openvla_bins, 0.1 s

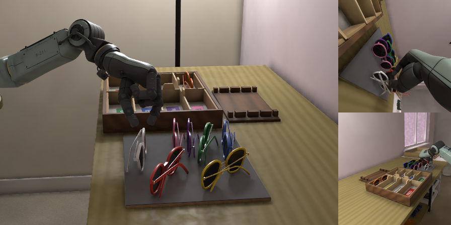R -59 13 1040, 8 90 -42, 99 -13 -11, 7, tips 19 37 148, 21 74 150, 8 52 89, -13 49 80. Base. Camera 467, 0 -94 -35

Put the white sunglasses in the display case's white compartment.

129 133 128 128 130 129 5 128 130 128 128 125 128 128 128 128 128 128 128 128 128 128
